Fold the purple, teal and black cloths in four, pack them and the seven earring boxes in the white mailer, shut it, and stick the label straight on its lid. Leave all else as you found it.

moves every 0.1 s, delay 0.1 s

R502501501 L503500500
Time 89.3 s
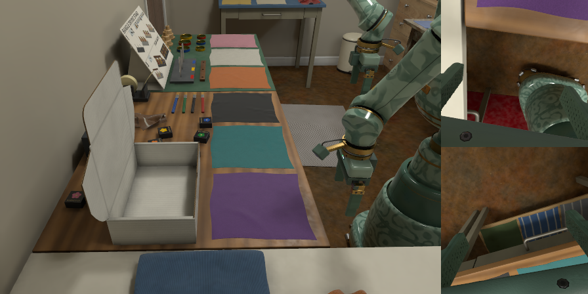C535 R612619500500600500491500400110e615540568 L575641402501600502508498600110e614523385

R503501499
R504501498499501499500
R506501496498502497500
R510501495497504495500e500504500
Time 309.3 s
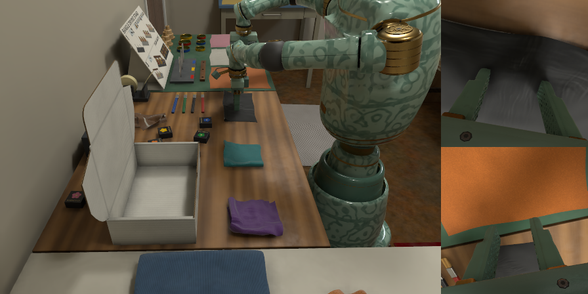C535 R526637606500600500600500499035e583574650 L517661555500600500500500600055e541587489

L501504499500500500496
L501504499499500500495
hold
L500504499500500500496
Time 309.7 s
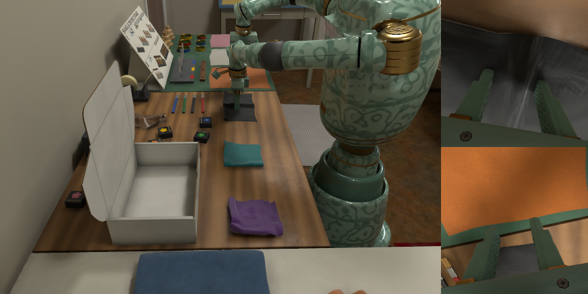C535 R526637606500600500600500499035e583574650 L517661555500600500500500600047e541587489

hold
L500504499499500500495
hold
L500504499500500500496
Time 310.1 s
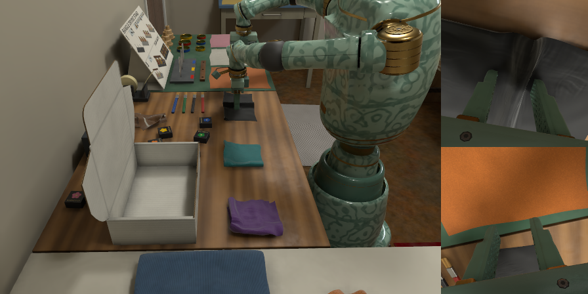C535 R526637606500600500600500499035e583574650 L517661555500600500500500600039e541587489

hold
L500504499499500500496
hold
L501504499500500500495
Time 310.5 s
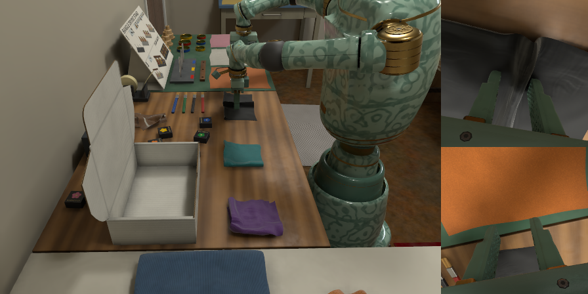C535 R526637606500600500600500499035e583574650 L517661555500600500500500600032e541587489

hold
L500504499499501500496
hold
L500504499500500500495
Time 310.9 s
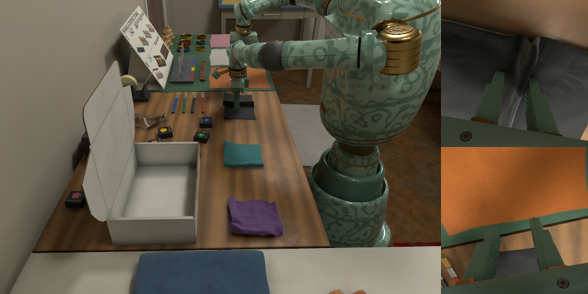C535 R526637606500600500600500499035e583574650 L517661555500600500501500600024e541587489

hold
L500504498500500500496
hold
L500504499499500500495
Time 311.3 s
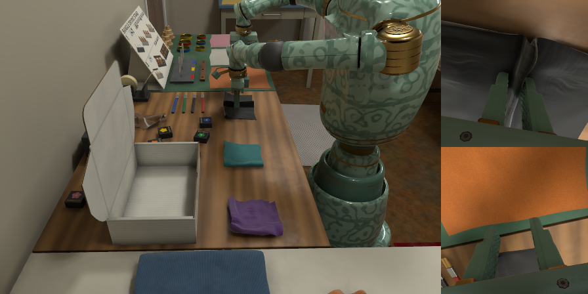C535 R526637606500600500600500499035e583574650 L517661555500600501501499600016e540587489

hold
L501504499500500500497
hold
L500504499500500500497
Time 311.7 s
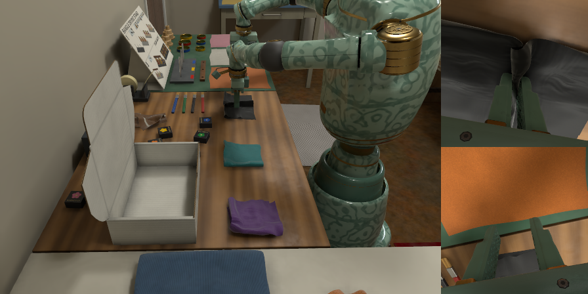C535 R526637606500600500600500499035e583574650 L517661555500600501501499600008e541587489

hold
hold
hold
hold
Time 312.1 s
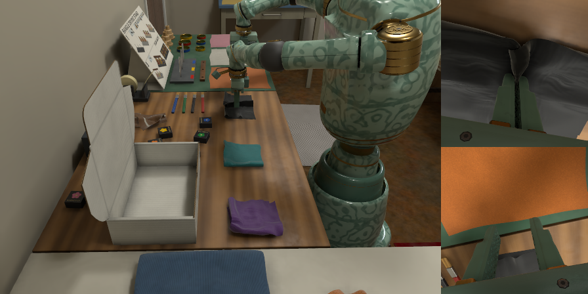C535 R526637606500600500600500499035e583574650 L517661555500600501501499600003e540587489

hold
hold
hold
hold
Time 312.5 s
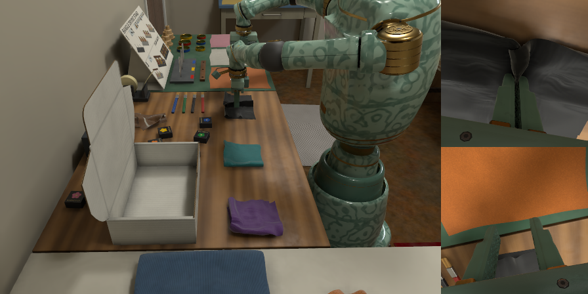C535 R526637606500600500600500499035e583574650 L517661555500600501501499600003e540587489

hold
hold
hold
hold
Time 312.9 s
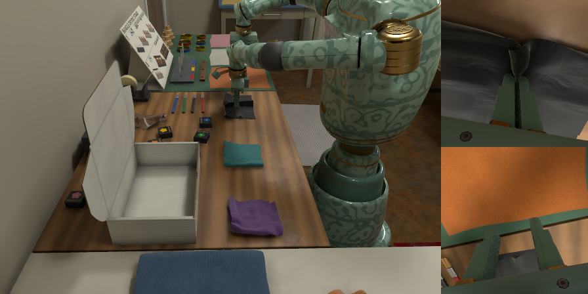C535 R526637606500600500600500499035e583574650 L517661555500600501501499600003e540587489

hold
hold
hold
hold
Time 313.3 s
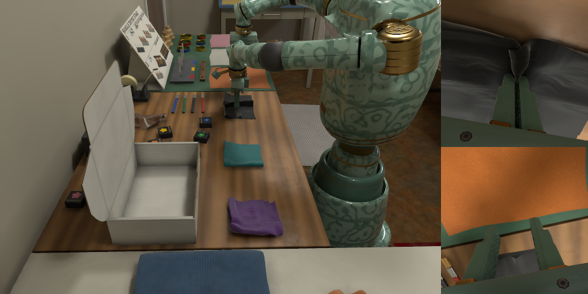C535 R526637606500600500600500499035e583574650 L517661555500600501501499600003e540587489

hold
hold
hold
hold
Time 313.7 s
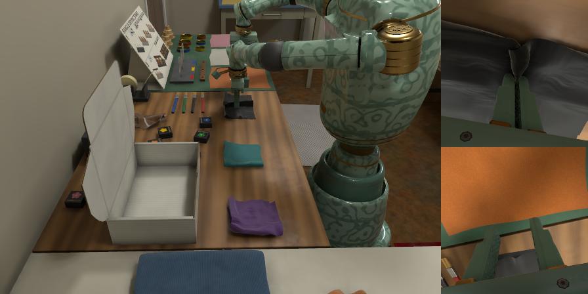C535 R526637606500600500600500499035e583574650 L517661555500600501501499600003e540587489

hold
hold
hold
hold
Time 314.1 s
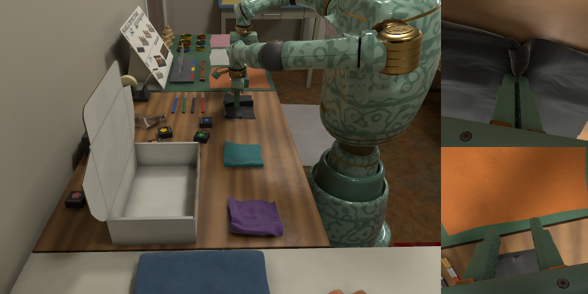C535 R526637606500600500600500499035e583574650 L517661555500600501501499600003e540587489

hold
hold
hold
hold
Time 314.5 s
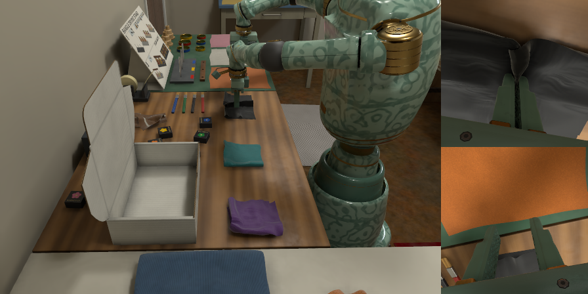C535 R526637606500600500600500499035e583574650 L517661555500600501501499600003e540587489

hold
hold
hold
hold
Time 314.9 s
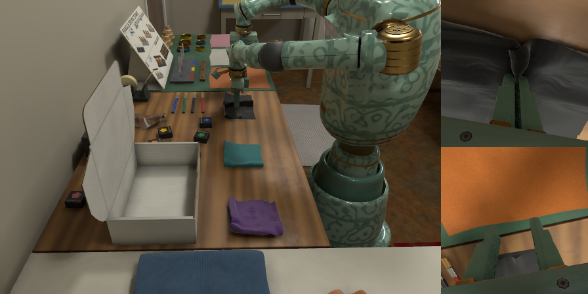C535 R526637606500600500600500499035e583574650 L517661555500600501501499600003e540587489

hold
hold
hold
hold
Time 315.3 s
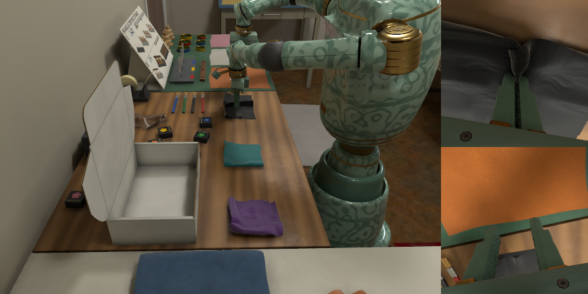C535 R526637606500600500600500499035e583574650 L517661555500600501501499600003e540587489

hold
hold
hold
hold
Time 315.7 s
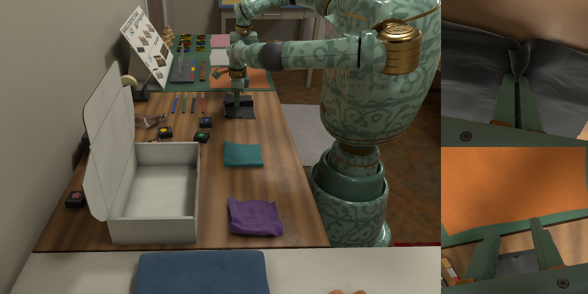C535 R526637606500600500600500499035e583574650 L517661555500600501501499600003e540587489

hold
hold
hold
hold
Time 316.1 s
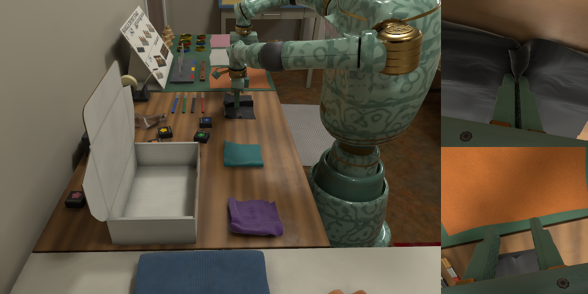C535 R526637606500600500600500499035e583574650 L517661555500600501501499600003e540587489

hold
hold
hold
hold
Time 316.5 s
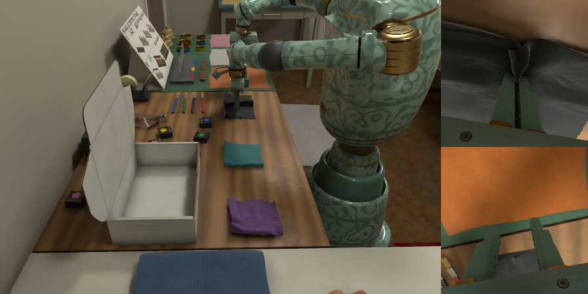C535 R526637606500600500600500499035e583574650 L517661555500600501501499600003e540587489

hold
hold
hold
hold
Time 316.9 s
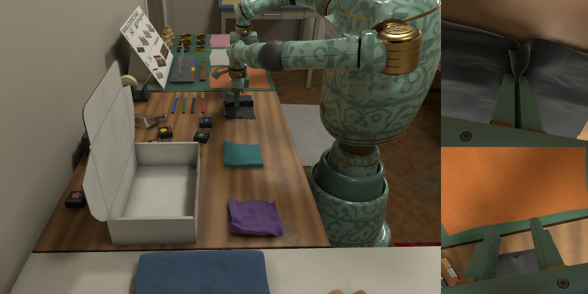C535 R526637606500600500600500499035e583574650 L517661555500600501501499600003e540587489

hold
hold
hold
L500497499
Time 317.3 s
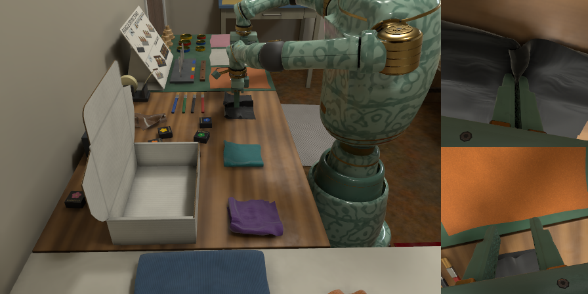C535 R526637606500600500600500499035e583574650 L517661555500600501501499600003e540587489

L500490499
L500485500
L501483500
L501483500
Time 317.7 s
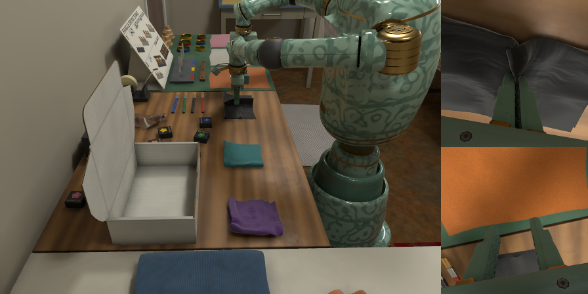C535 R525637606500600500600500499035e583574650 L517657555500600500501500600003e540584488

L500485500
L500491500
hold
hold
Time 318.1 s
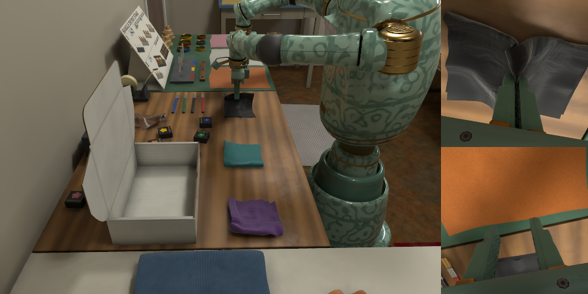C535 R526637606500600500600500499035e583574650 L517652555500600500501500600003e539581487

hold
hold
L501493500
L501486500
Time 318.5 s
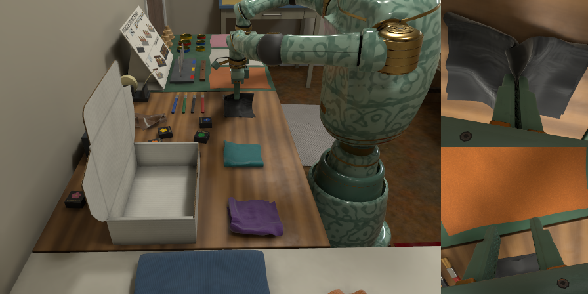C535 R525637606500600500600500499035e583574650 L517652555500600500501500600003e539581487

L500483499
L501483499
L500483500
L500483500
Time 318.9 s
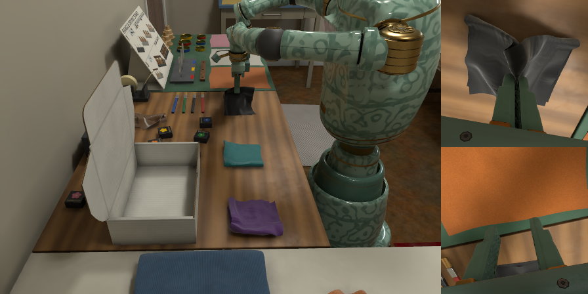C535 R525637606500600500600500499035e583574650 L517644555500600500501500600003e538577486

L501483500
L501481500
L500480500
L500479499
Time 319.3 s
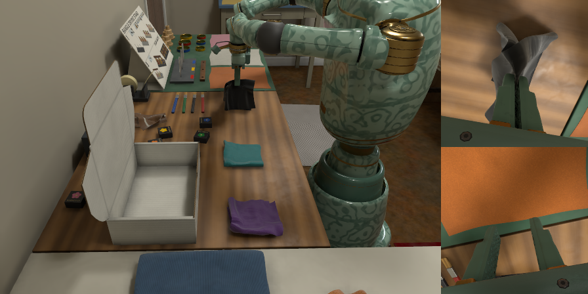C535 R525637606500600500600500499035e583574650 L517636555500600500501500600003e537572486

L500477497
L501475495
L501484496
L500495498
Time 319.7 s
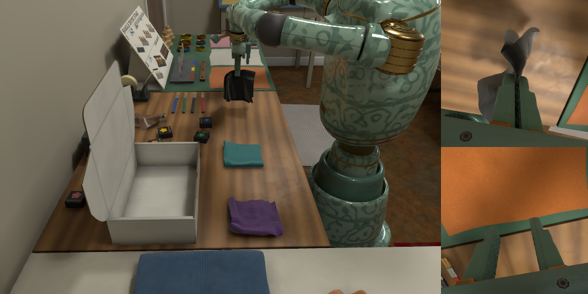C535 R525637606500600500600500499035e583574650 L517626553500600501501499600003e537566484

hold
hold
hold
hold
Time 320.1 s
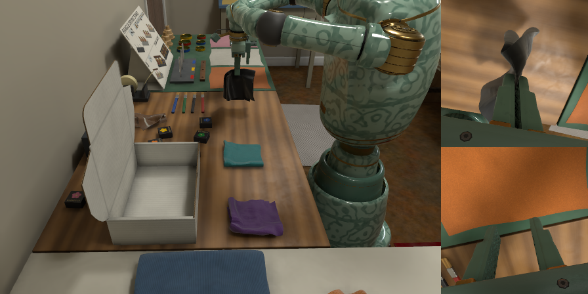C535 R525637606500600500600500499035e583574650 L517626553500600500501500600003e537565483

hold
hold
hold
hold
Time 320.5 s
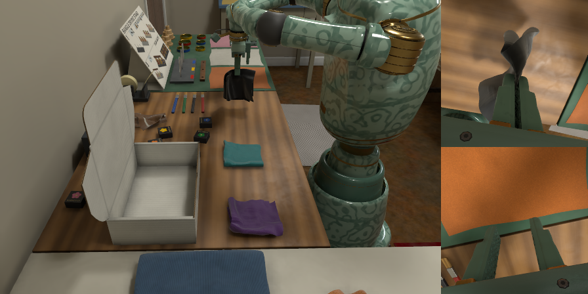C535 R525637606500600500600500499035e583574650 L517626553500600500501500600003e537565484

hold
hold
hold
L500490494500499500500
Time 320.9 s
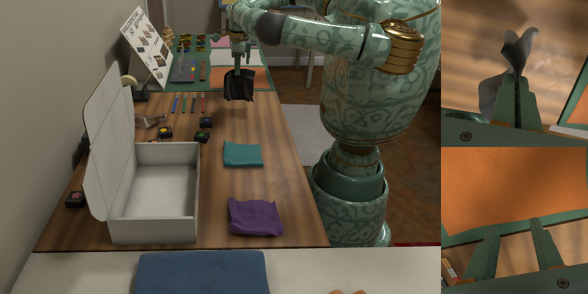C535 R525637606500600500600500499035e583574650 L517626553500600500501500600003e537565484

L499481488
L498479484500499500500
L498481483
L497483480499499499500
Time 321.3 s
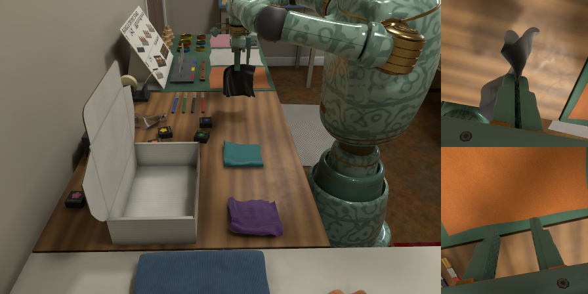C535 R526637606500600500600500499035e583574650 L517620549500600501500499600003e536561479

L497485477499498499500
L496486474500498500500
L496487470500498500500
L496489466500498500500
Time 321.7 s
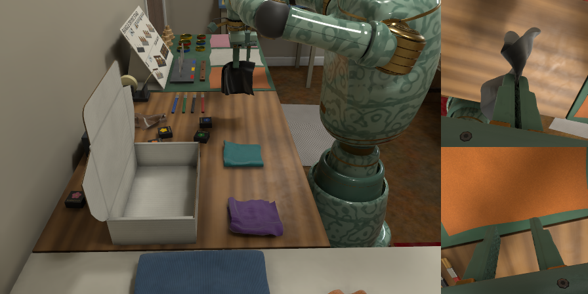C535 R525637606500600500600500499035e583574650 L515613537500600500497500600003e534556469

L495491463500498500500
L494492458500497499500
L494493455499497499500
L494495452499497500500
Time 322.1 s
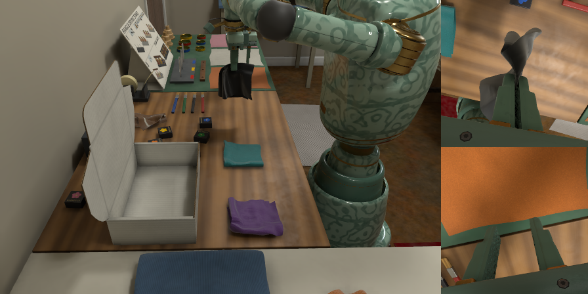C535 R525637606500600500600500499035e583574650 L512609520500600501493499600003e533552453

L494497451499497500500
L493498449500497499500
L492499447500497499500
L492499447499497500500
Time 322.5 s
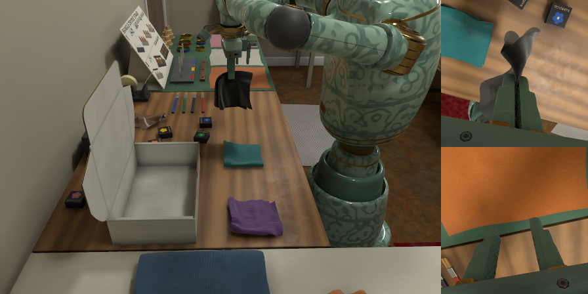C535 R525637606500600500600500499035e583574650 L509607498500600501489499599003e537551434

L493499449499497500500
L494500453499497500500
L494500455499497500500
L494499457500497500500e515508474
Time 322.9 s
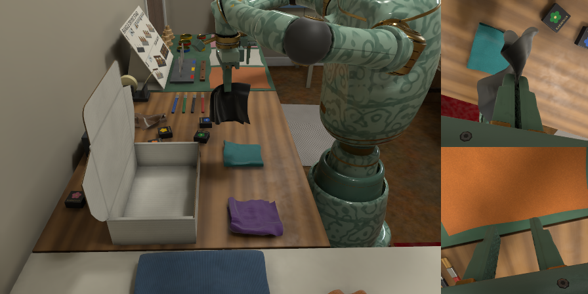C535 R526637606500600500600500499035e583574650 L505608476500600500484500599003e544553417

L495499460
L495500464499498500500
L496500469499498499500
L497500474500498499500
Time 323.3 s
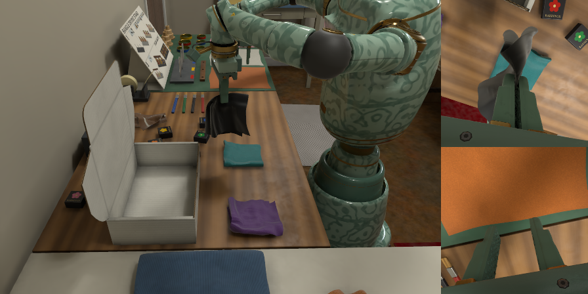C535 R526637606500600500600500499035e583574650 L503607461500600500481500598003e550556406

L497500477500498500500
R500499500 L497500479
L498499482499499500500
L498499485
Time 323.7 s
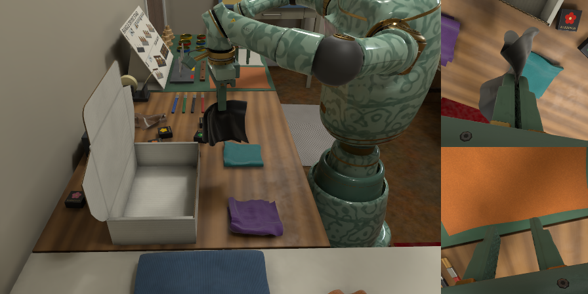C535 R525637606500600500600500499035e583574650 L501608449500600500479500598003e554557401

L498499488
L499500492500499500500
hold
hold
